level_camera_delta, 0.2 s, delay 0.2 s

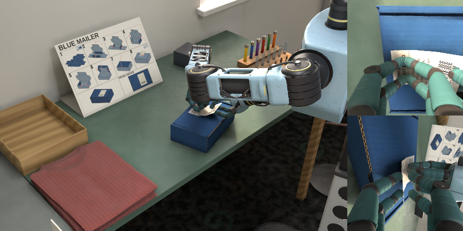R 161 897 1320, -71 57 42, -49 -82 29, 8, tips 19 -11 131, 19 13 131, -19 13 131, -19 -11 131. L 97 921 1361, 0 100 2, 86 1 -51, 0, tips 18 4 130, 19 -5 129, -19 -2 129, -19 7 129. Base. Camera 1807, 0 58 82, 100 0 0

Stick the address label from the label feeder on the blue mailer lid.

R495494503500500500534t500475499i500515500m500514500r500474498 L500508499499500500501t500476486i500534475m500529478r500469479
